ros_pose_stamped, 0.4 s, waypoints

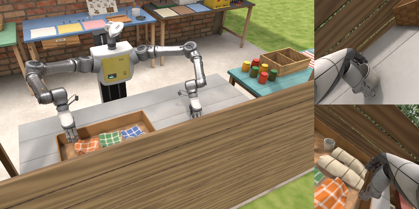R 696 -432 208, 0 0 -100, 100 0 0, 75, tips 11 5 134, 25 96 135, 7 97 136, -11 97 132. L 725 351 55, 12 -2 -99, -98 14 -12, 87, tips 10 0 134, 25 -103 135, 7 -103 136, -12 -103 132. Base. Camera 1764 -417 1188, -71 33 -62, 42 91 0
right_pose: {position: {x: 0.6960, y: -0.4325, z: 0.2082}, orientation: {x: -0.706, y: -0.708, z: -0.001, w: 0.002}}
right_gripper: {position: 0.0755}
right_thumb: {thumb_x: 0.0111, thumb_y: 0.0047, thumb_z: 0.1336}
right_index: {index_x: 0.0246, index_y: 0.0963, index_z: 0.1353}
right_middle: {middle_x: 0.0068, middle_y: 0.0966, middle_z: 0.1355}
right_ring: {ring_x: -0.0113, ring_y: 0.0971, ring_z: 0.1317}
left_pose: {position: {x: 0.7249, y: 0.3510, z: 0.0546}, orientation: {x: -0.656, y: 0.752, z: -0.047, w: 0.039}}
left_gripper: {position: 0.0869}
left_thumb: {thumb_x: 0.0102, thumb_y: 0.0003, thumb_z: 0.1340}
left_index: {index_x: 0.0253, index_y: -0.1028, index_z: 0.1352}
left_middle: {middle_x: 0.0067, middle_y: -0.1028, middle_z: 0.1358}
left_ring: {ring_x: -0.0115, ring_y: -0.1029, ring_z: 0.1315}
base: {forward: 0.0000, left: 0.0000, turn_left: 0.000}

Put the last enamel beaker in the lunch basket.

right_pose: {position: {x: 0.6962, y: -0.4323, z: 0.2082}, orientation: {x: -0.706, y: -0.708, z: -0.001, w: 0.002}}
right_gripper: {position: 0.0757}
right_thumb: {thumb_x: 0.0110, thumb_y: 0.0040, thumb_z: 0.1336}
right_middle: {middle_x: 0.0067, middle_y: 0.0963, middle_z: 0.1355}
right_ring: {ring_x: -0.0113, ring_y: 0.0968, ring_z: 0.1316}
left_pose: {position: {x: 0.7249, y: 0.3510, z: 0.0547}, orientation: {x: -0.656, y: 0.752, z: -0.047, w: 0.039}}
left_gripper: {position: 0.0754}
left_thumb: {thumb_x: 0.0115, thumb_y: -0.0051, thumb_z: 0.1340}
left_index: {index_x: 0.0246, index_y: -0.0937, index_z: 0.1352}
left_middle: {middle_x: 0.0067, middle_y: -0.0975, middle_z: 0.1358}
left_ring: {ring_x: -0.0115, ring_y: -0.0965, ring_z: 0.1315}
base: {forward: 0.0000, left: -0.0001, turn_left: 0.000}
